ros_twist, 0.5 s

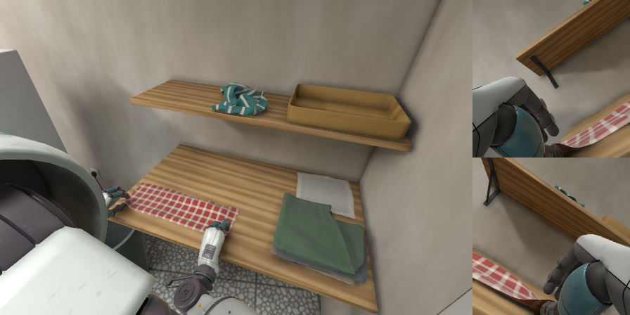R 495 -247 812, 81 1 -58, 58 0 81, 13, tips 21 42 153, 30 75 155, 5 75 155. L 498 196 815, 82 0 -57, -57 0 -82, 15, tips 21 -40 154, 30 -76 154, 6 -75 154. Base. Camera 24 -452 1504, 78 26 -57, 33 -94 2

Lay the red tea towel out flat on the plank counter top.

right_twist: {linear: {x: -0.031, y: -0.004, z: 0.015}, angular: {x: 0.00, y: 0.00, z: 0.00}}
right_gripper: {position: 0.023}
right_thumb: {thumb_x: 0.000, thumb_y: -0.009, thumb_z: 0.000}
right_index: {index_x: 0.000, index_y: 0.010, index_z: 0.000}
right_middle: {middle_x: 0.001, middle_y: 0.009, middle_z: 0.000}
left_twist: {linear: {x: -0.030, y: 0.003, z: 0.015}, angular: {x: 0.00, y: 0.00, z: 0.00}}
left_gripper: {position: 0.026}
left_thumb: {thumb_x: -0.001, thumb_y: 0.010, thumb_z: 0.000}
left_index: {index_x: 0.000, index_y: -0.012, index_z: 0.000}
left_middle: {middle_x: 0.000, middle_y: -0.011, middle_z: 0.000}
cmd_vel: {linear: {x: 0.000, y: 0.000}, angular: {z: 0.000}}
